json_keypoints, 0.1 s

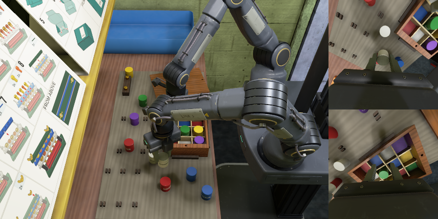R 433 3 98, -1 0 -100, -50 -87 0, 41. L 476 197 131, 0 1 -100, -86 -50 0, 36. Base. Camera 453 840 1050, 2 -68 -73, -100 -2 0
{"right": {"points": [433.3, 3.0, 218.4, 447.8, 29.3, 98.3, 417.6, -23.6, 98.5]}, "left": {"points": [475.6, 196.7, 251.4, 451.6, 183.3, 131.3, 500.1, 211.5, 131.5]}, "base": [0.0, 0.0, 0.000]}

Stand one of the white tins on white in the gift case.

{"right": {"points": [497.0, -12.0, 217.4, 511.9, 14.4, 97.4, 481.7, -38.5, 97.5]}, "left": {"points": [443.3, 144.7, 251.1, 434.1, 139.8, 131.1, 452.3, 150.3, 131.1]}}
